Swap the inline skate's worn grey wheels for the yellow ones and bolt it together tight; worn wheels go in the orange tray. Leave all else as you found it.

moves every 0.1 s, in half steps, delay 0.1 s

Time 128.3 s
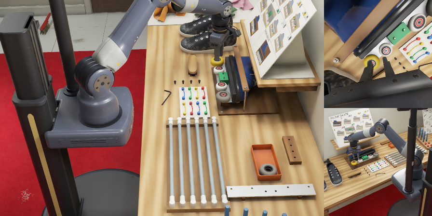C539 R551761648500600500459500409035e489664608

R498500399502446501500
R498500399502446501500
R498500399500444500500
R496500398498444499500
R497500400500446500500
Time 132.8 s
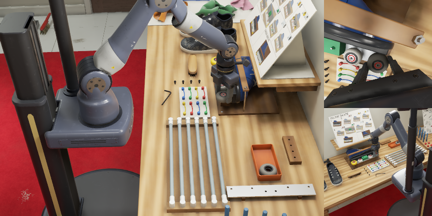C539 R550773595500600500556500417057e492655582

R500474500
R499472502
R495472506500508500500
R492472517500520500500
R483484540500542500500
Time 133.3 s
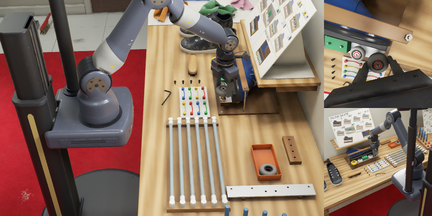C539 R550765597500600500552500414057e488652582

R475496561500562500500
R473502563499564502500
R479504552500554503500
R486512532502536501500
R491518516501518498500
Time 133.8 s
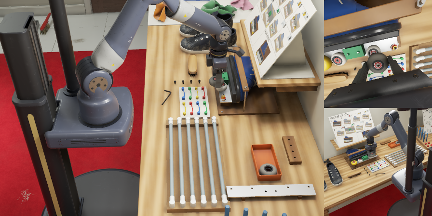C539 R544765611499600500504500400057e485651588

R491518506
R488514499
R488514496
R487518498
R490518497
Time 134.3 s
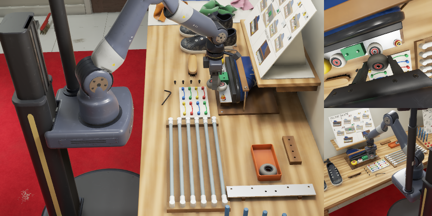C539 R542768612500600500500500400057e485652590

R491518498
R494522498
R497518498
R500516497
R501516498
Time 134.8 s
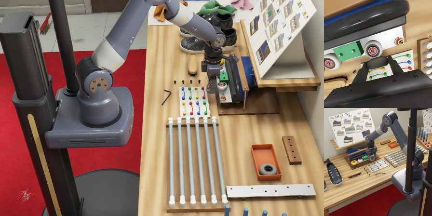C539 R540773612500600500500500400057e487653591

R503518500
R504516498500502500497
R506514499
R506510499500500500500
R506508499
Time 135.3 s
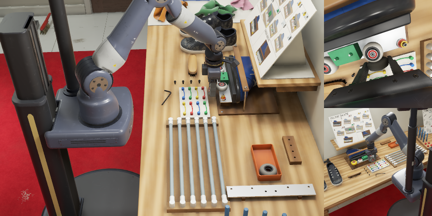C539 R541777612499600500499500400057e489656592

R507506498
R504504498
R501502498
R496498499
R493492500
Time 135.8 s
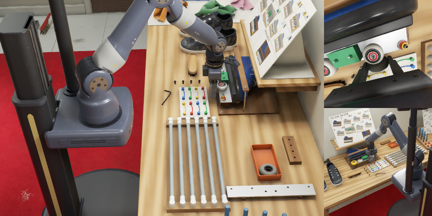C539 R542778612500600500499500400057e490656592

R493480500
R497466498
R498444499
R500424497
R502406491
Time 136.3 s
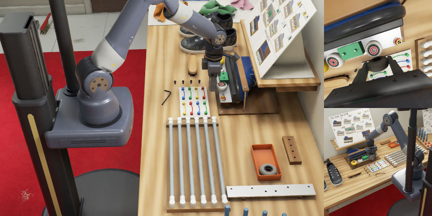C539 R541767612500600500499500400057e485652590

R505400484
R509404467
R516410452500502500500
R524424433500518500500
R530442420499534502500
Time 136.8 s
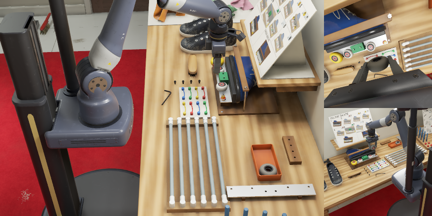C539 R544741604500600500497500400057e474643582

R534464408499538502500
R536480402500536500500
R537496400500534500500
R537508400500534500500
R536524402498536499500
